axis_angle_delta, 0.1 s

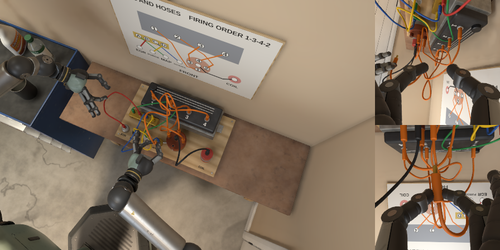R 628 -36 283, 89 17 -43, -22 97 -6, 7, tips 0 -13 144, 23 77 146, 0 12 145, -23 78 145. L 675 252 315, 33 -68 -65, 89 46 -3, 26, tips 0 23 145, 23 -102 130, 0 -21 147, -23 -102 129. Base. Camera 517 -283 1309, 23 18 -96, 59 -80 0

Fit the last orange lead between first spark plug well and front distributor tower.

right position: 0.8 -0.6 -2.3; rotation: 0.25 0.31 -0.92 10.4; gripper: 0.0; thumb: 0.0 3.6 -2.3; index: 0.0 0.0 0.0; middle: 0.0 -5.2 -5.5; ring: 0.0 0.0 0.0
left position: -2.8 1.3 -0.1; rotation: -0.95 0.27 -0.14 0.5; gripper: 2.7; thumb: 0.0 0.0 0.0; index: 0.0 0.0 0.0; middle: 0.0 0.0 0.0; ring: 0.0 0.1 0.0
base: 0.0 0.0 0.0
